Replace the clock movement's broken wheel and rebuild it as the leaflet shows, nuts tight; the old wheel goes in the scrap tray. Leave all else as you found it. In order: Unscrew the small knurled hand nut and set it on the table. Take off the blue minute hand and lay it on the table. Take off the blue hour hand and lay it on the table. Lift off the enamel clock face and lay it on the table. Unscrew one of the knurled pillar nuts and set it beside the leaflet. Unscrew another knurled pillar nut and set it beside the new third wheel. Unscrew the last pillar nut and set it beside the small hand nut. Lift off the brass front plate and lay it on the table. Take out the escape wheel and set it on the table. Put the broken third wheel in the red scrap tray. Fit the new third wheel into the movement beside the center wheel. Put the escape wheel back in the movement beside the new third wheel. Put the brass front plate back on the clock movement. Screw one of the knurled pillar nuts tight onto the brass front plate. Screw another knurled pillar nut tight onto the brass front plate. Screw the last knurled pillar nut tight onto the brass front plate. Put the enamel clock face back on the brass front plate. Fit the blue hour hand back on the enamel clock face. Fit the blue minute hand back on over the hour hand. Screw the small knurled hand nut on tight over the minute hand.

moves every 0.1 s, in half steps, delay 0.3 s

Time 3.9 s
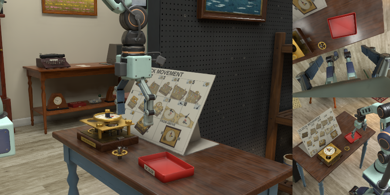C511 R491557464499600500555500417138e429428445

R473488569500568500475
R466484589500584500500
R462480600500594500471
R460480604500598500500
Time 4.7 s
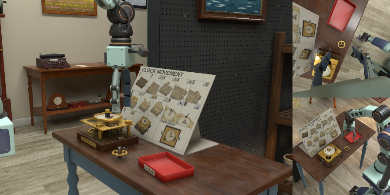C511 R479551494500600499462499408084e422428455

R460482602502600500475
R462486601502598500500
R465494595502592502485
R473518567502566502500
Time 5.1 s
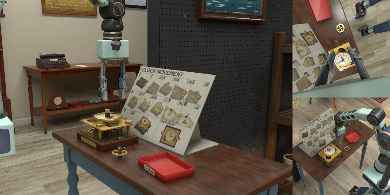C511 R471547516500600500408500460050e418429464

R484538539502540500500
R495538517502518500500
R499526504
R500512500500500500500
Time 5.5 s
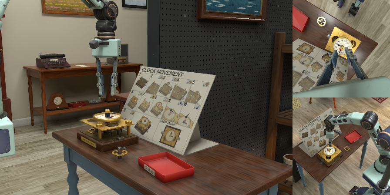C511 R464548534500600500402500518031e415433475

hold
hold
hold
hold
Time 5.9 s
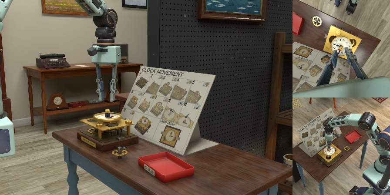C511 R463553535500600500403500523031e416436479

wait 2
R500506500
R500512502
R500524502
R502532502
R502536502
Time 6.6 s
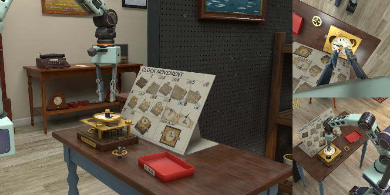C511 R463554535500600500403500523031e416436479

R500536500
R500528500
R500516500
R500506500
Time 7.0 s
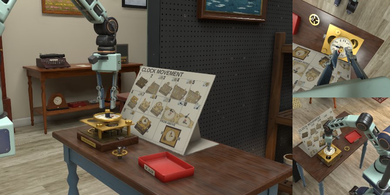C511 R464561536500600500403500523031e417438482

R500502500502500500478
hold
R500500500500500500500
hold
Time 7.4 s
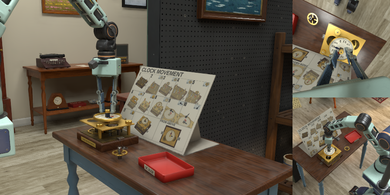C511 R464564536500600500403500523031e418440484

hold
hold
R500500500500492500500
R500500500500454500500
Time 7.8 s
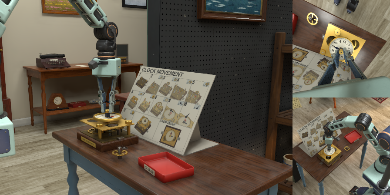C511 R464565536500600500403500523017e418440484

R500498500500412500500
R500498500500392498500
R500498500500390498500
R500498500500390500500
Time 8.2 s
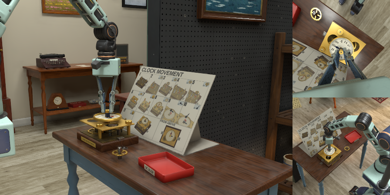C511 R464565536500600500400500498017e419440483

R500498500500390500500
R500498500500390500500
R500498500500388500500e531502479
R500498500500388500500
